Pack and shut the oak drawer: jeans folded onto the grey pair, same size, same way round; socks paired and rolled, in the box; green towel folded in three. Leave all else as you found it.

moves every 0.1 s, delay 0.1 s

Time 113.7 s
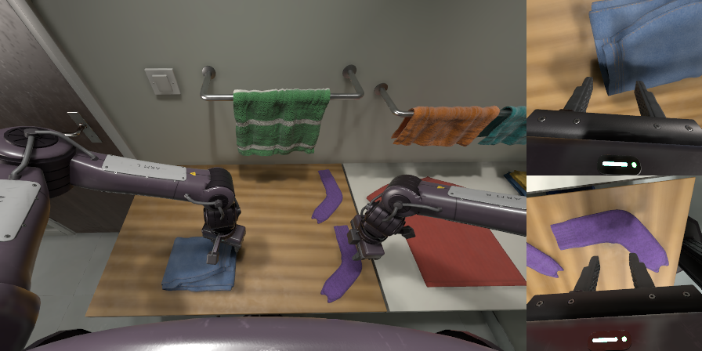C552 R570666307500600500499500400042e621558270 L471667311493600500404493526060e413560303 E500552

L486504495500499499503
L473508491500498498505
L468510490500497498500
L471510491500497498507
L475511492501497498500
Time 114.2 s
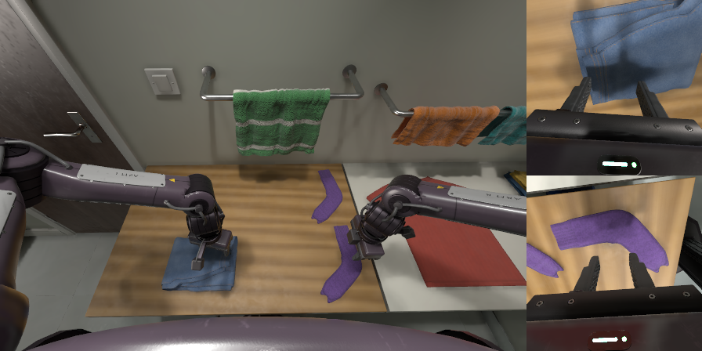C552 R570666307500600500499500400042e622558270 L459671307495600500403496522068e402561297 E500552

L479511493501496498500e483500487
L482511493500497498500
L486511495500497498505
L490513496500497498500
L494513498500497498500
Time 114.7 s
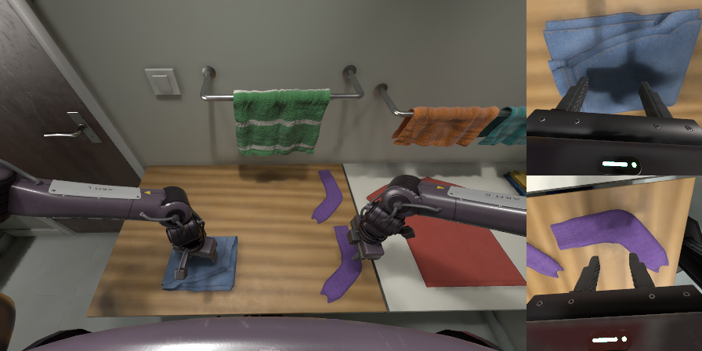C552 R570667307500600500499500400042e622558270 L451678305499600500401499516073e394562290 E500552

L496514498
L499514499
L500514499e503513499
L500513499e501513497
L499510499e502510498
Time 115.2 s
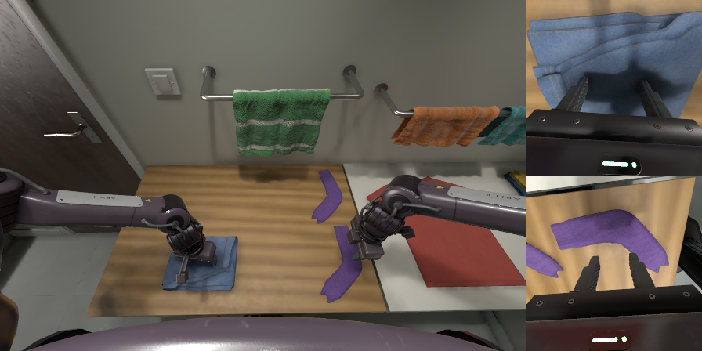C552 R570667307500600500499500400042e622558270 L450686304500600500401500514073e394568289 E500552

L500507499
L500506499
L500504499
L499503499
L499503499
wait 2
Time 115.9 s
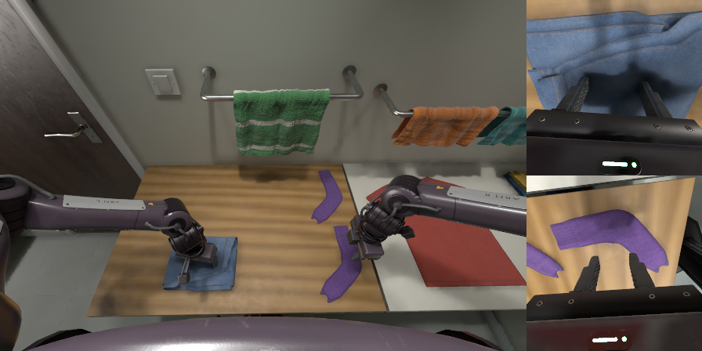C552 R570667307500600500499500400042e621558271 L450688305500600500401500515073e395570289 E500552

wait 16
L498503499500503500500
L497503498500507500500
L496503498500510500500
L495503498500512500500
L494503497500514500500
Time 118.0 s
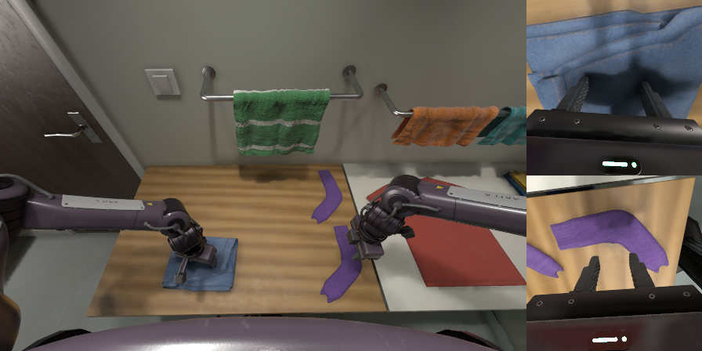C552 R570667307500600500499500400042e621558271 L449688305501600500404500528073e394569289 E500552

L494503497500516500500
L493503497500518501500e499501499
L493502497500519501500e497502497
L493503497500519500500e499500499
L493503497500520500500e499498500
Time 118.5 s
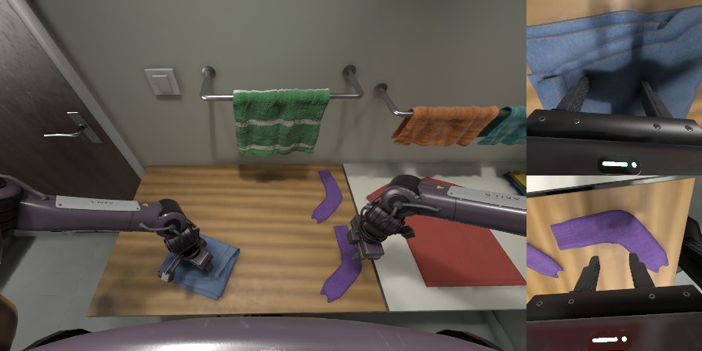C552 R570667307500600500499500400042e621558270 L447688304501600500418500557073e393568288 E500552

L492502497500520500500e497502496
L492503497500520501500e497503496
L492503497500520501500
L493503497500519500500
L493503497500519500500e497502496
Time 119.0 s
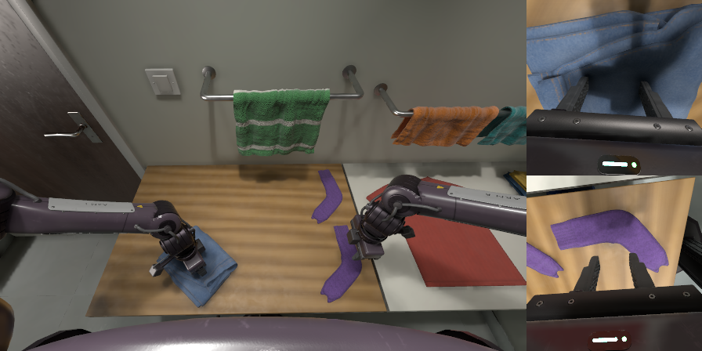C552 R570667307500600500499500400042e621558271 L444688303501600500443500582073e391567286 E500552

L492503497500520501500e497504495
L492503497500520501500
L493503498500518500500
L495502498500512500500
hold
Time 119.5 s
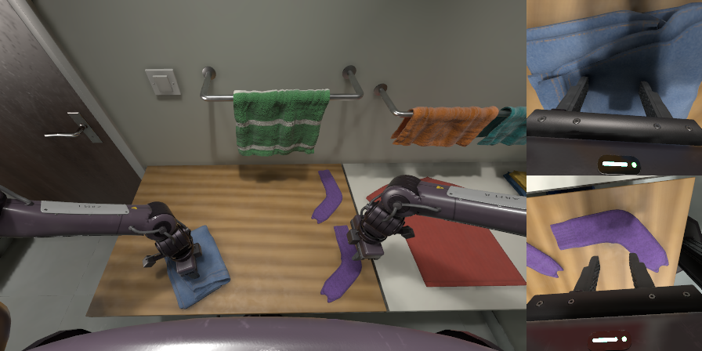C552 R570667307500600500499500400042e621558271 L442688303501600500471500596073e389567285 E500552

hold
hold
hold
L497503498500504500500
L496503498500508500500e500503499
L495503498500511501500e498504497
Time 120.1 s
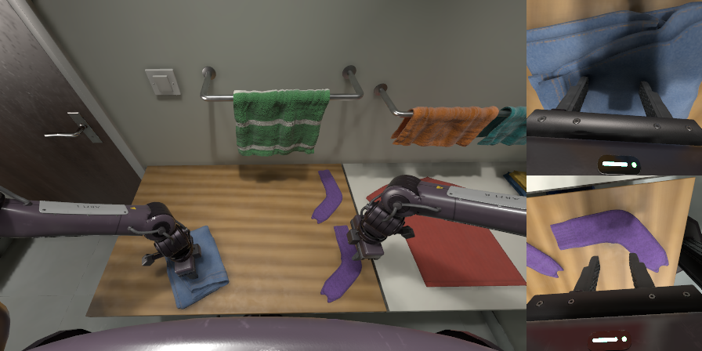C552 R570667307500600500499500400042e621558271 L441688303501600500476500597073e389567284 E500552

L495503498500513501500e499504498
L495503497500514500500
L494502497500516500500
L494502497500518500500
L494503497500519500500e498503496
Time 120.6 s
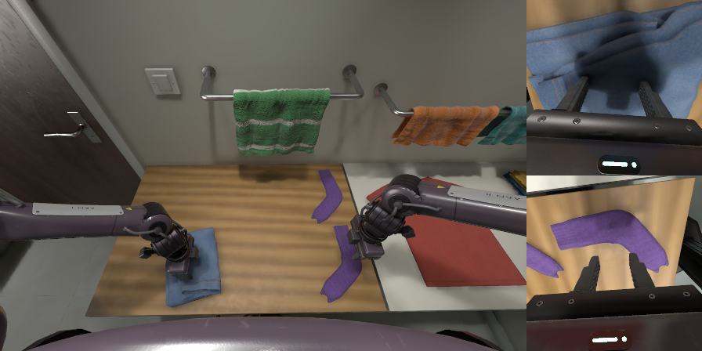C552 R570666307500600500499500400042e621558270 L439688302501600500503500600073e387566283 E500552

L493503497500519501500
L493503497500519501500
L494502497500520500500
L494503497500520500500e498501497
L494503497500519500500e497503495
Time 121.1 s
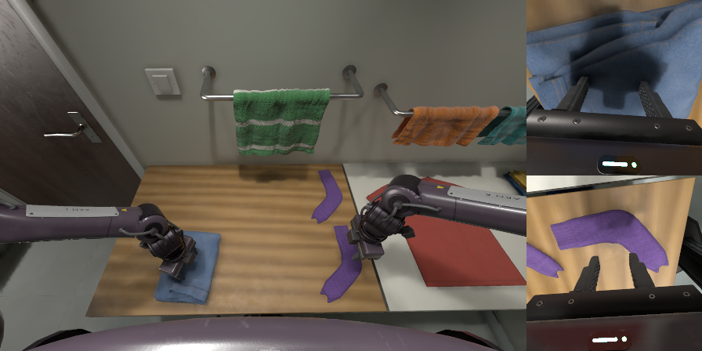C552 R570667307500600500499500400042e621558270 L437688302500600500538500593073e386566281 E500552

L493503496500519500500e498501497
L494503496500520500500e500498501
L494502497500520501500e500499501
L493503497500520501500e498503496
L493503497500520500500e498504495
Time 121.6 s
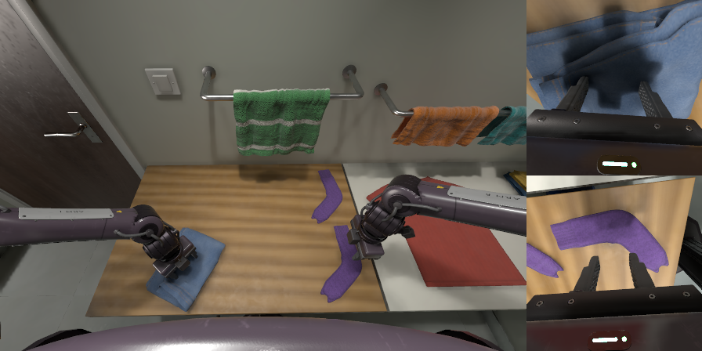C552 R570667307500600500499500400042e621558270 L434688301500600501568500574073e384566279 E500552

L493503496499519500500
L494502496499519500500
L494502497500520500500
L494503497500520500500e497503495
L493503496500520500500e497504494
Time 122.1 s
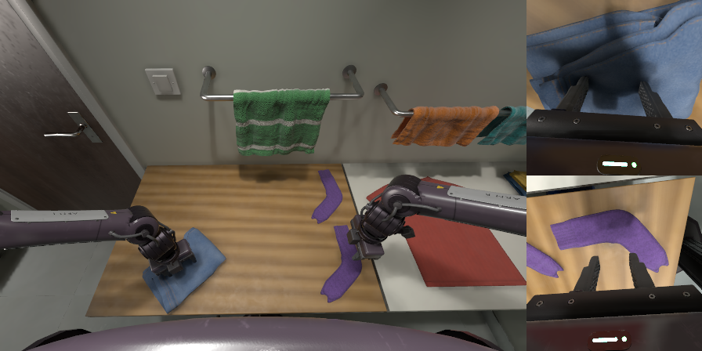C552 R570667307500600500499500400042e621558270 L432688301500600500589500546073e383565277 E500552

L493503496500519500500
L493503497500519500500
L493502497500520501500
L493502497500520501500e499502497
L494503497500519500500e498502496
